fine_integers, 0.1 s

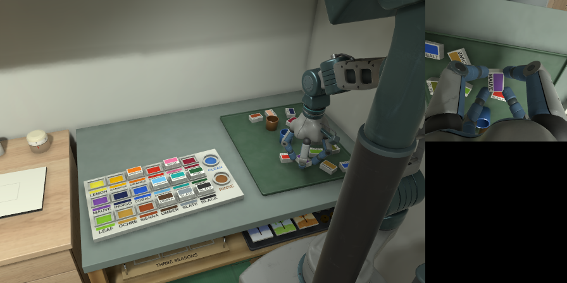R 410 -158 58, 1 0 -100, 67 74 0, 43, tips 0 -31 156, 30 0 157, 0 30 157, -31 0 157. Base. Camera -250 427 774, 72 -31 -62, -39 -92 0
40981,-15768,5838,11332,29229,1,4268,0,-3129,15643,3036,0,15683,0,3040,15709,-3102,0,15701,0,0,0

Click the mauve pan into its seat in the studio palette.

41769,-11699,6889,13129,28511,24,2785,0,-2063,15238,1357,0,14979,0,1216,14930,-1378,0,14976,1,0,0
